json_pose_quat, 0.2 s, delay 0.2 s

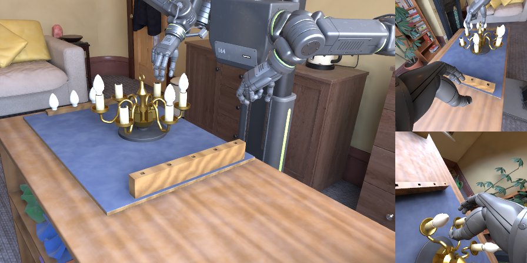R 434 -1 245, 8 -6 -99, 93 37 5, 50, tips 13 8 105, 19 70 105, 5 70 105, -8 34 55, -18 33 49. L 396 315 249, -40 -18 -90, -65 74 14, 37, tips 12 -14 105, 20 -64 106, 5 -64 106, -9 -34 55, -18 -33 50. Base. Camera 1094 820 521, -64 -65 -40, -73 69 4
{"right": {"position": [0.434, -0.001, 0.245], "rotation": [0.050, 0.561, 0.826, -0.005], "gripper": 0.050, "thumb": [0.013, 0.008, 0.105], "index": [0.019, 0.070, 0.105], "middle": [0.005, 0.070, 0.105], "ring": [-0.008, 0.034, 0.055], "little": [-0.018, 0.033, 0.049]}, "left": {"position": [0.396, 0.315, 0.249], "rotation": [0.221, 0.358, -0.907, 0.009], "gripper": 0.037, "thumb": [0.012, -0.014, 0.105], "index": [0.020, -0.064, 0.106], "middle": [0.005, -0.064, 0.106], "ring": [-0.009, -0.034, 0.055], "little": [-0.018, -0.033, 0.050]}, "base": [0.000, 0.000, 0.000]}

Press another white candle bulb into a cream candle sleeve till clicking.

{"right": {"position": [0.471, -0.111, 0.253], "rotation": [0.040, 0.557, 0.829, -0.006], "middle": [0.006, 0.070, 0.105], "ring": [-0.009, 0.034, 0.055]}, "left": {"position": [0.396, 0.313, 0.249], "ring": [-0.009, -0.033, 0.055]}}
